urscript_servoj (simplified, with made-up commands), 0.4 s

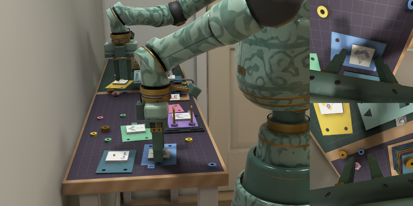R joints 52 47 -51 101 102 -119 7, 474 -283 59, 0 0 -100, -97 26 1, 30. L joints 88 52 -109 103 99 -77 64, 450 273 18, 0 -1 -100, 22 98 -1, 66. Torso joints 319. Base. Camera 589 1147 406, -15 -94 -30, -98 17 -5
right: servoj([0.9050, 0.8211, -0.8904, 1.7558, 1.7866, -2.0856, 0.1233])
right: rq_move(187)
left: servoj([1.5347, 0.9042, -1.9082, 1.7980, 1.7237, -1.3397, 1.1183])
left: rq_move(101)
set_torso([0.319])
set_base([0.000, 0.000, 0.0000])

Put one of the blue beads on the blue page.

left: servoj([1.5288, 0.9009, -1.9088, 1.7932, 1.7206, -1.3362, 1.1161])
left: rq_move(152)
set_base([0.000, 0.000, 0.0003])
